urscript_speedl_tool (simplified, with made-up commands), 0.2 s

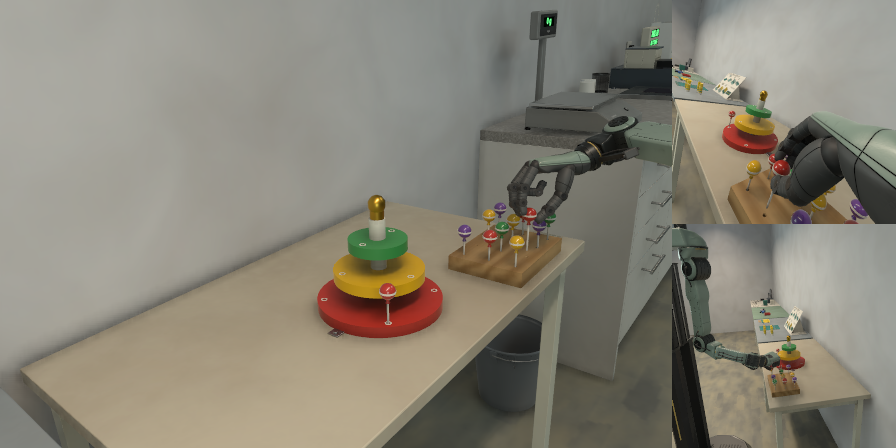R 394 410 1117, -44 84 -31, -90 -42 15, 21, tips 20 36 148, 31 76 150, 8 76 150, -14 49 72. Camera 547, -2 35 94, 100 6 0

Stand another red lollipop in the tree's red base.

speedl(in_tool([0.024, 0.153, -0.086, 0.01, 0.07, -0.02]), a=5)
rq_move(242)
set_thumb([0.000, 0.010, -0.005])
set_index([0.001, -0.005, 0.000])
set_middle([0.000, -0.005, 0.000])
set_ring([0.000, 0.004, -0.015])
